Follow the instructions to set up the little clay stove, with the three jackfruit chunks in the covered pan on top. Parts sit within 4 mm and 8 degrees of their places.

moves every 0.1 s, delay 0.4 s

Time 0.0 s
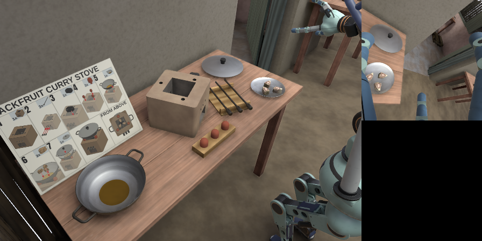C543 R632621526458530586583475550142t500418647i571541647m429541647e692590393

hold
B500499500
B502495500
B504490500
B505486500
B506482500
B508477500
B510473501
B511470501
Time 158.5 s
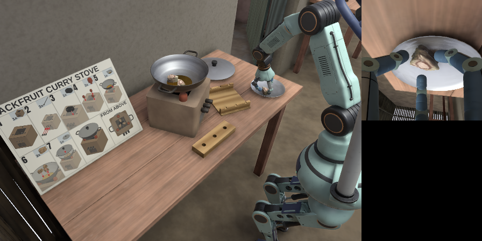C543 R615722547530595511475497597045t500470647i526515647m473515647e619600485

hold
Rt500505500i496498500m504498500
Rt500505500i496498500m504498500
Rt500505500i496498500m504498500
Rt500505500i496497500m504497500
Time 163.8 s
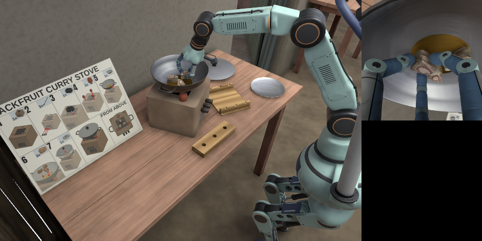C543 R506669506475595521428497431027t500480646i519511646m481511646e601599461

R503504501
R502505501
R501506501
R501506500
R500505500
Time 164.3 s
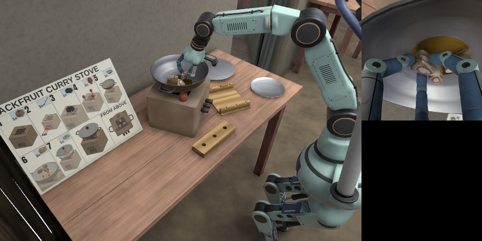C543 R506670506475595521428497431027t500480646i519511646m481511646e602598461

R500505500
hold
hold
R500500500
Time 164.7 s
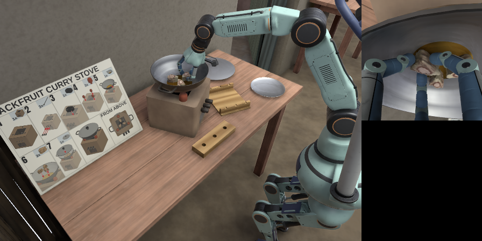C543 R507672506475595521428497431027t500480646i519511646m481511646e602598461

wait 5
Rt500503499i496497498m505498498
Rt500501500i499500500m501500500
Rt500498500i502501500m498501500
Rt500496500i503502500m496502500
Ri503502500
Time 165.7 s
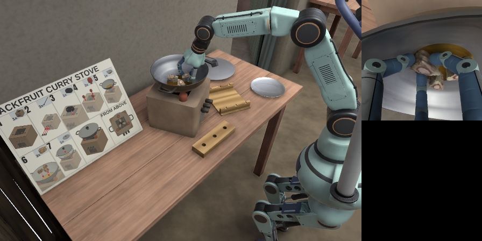C543 R507673506475595521428497431027t500480646i519511646m481511646e602598461

hold
Rt500498500
Rt500498500
hold
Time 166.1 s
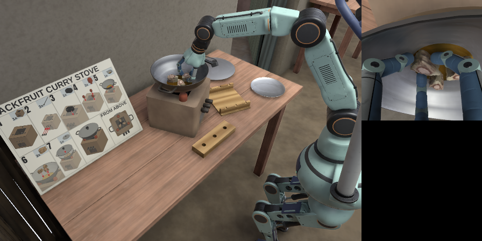C543 R507673506475595521428497431033t500477646i521512646m478512647e602598461

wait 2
R500487500
R501474501501499499500t500497500i503501500m498502500
R506464508502496497500
R512462517503493495500
R518466528504491494500
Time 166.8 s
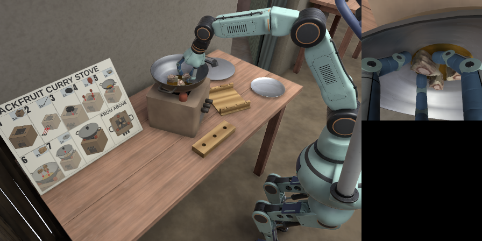C543 R507673506475595521428497431037t500474646i523514647m477513647e602598461

R522472537505491494500
R523482543505491494500
R524491546505491493500
R523501548505491493500
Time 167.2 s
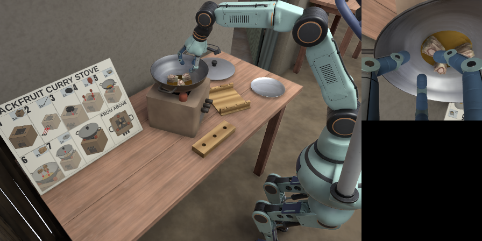C543 R511657512479595523434503425043t500471646i525515647m475515647e604598462

R520508548505491494500
R519515547505492494500
R519520546505492494500
R517526543505492494500
